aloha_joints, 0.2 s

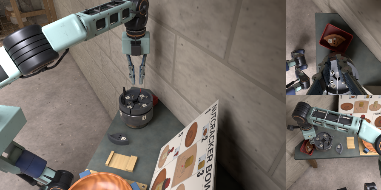R joints 3 58 75 71 -54 88 -36, 518 322 154, -1 0 -100, 99 17 -1, 17. Torso joints 243. Base. Camera 670 -415 674, -14 77 -62, 99 16 -1
[0.045, 1.004, 1.316, 1.238, -0.948, 1.544, -0.630, 0.12, 0.243, 0.000, 0.000, 0.000]

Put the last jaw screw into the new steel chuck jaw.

[-0.061, 1.023, 1.252, 1.129, -0.938, 1.548, -0.368, 0.12, 0.243, 0.000, 0.000, 0.000]
